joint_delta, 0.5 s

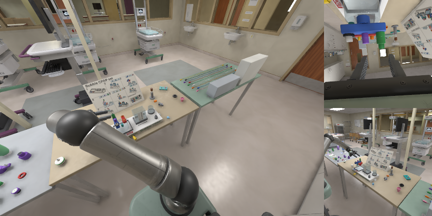R joints -42 50 -11 77 -53 93 -49, 585 159 196, 17 -93 -34, 98 18 1, 46. Torso joints 490. Base. Camera 2 107 706, 61 -38 -69, -52 -85 0

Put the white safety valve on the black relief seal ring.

R500501500498500501499500 B499565501
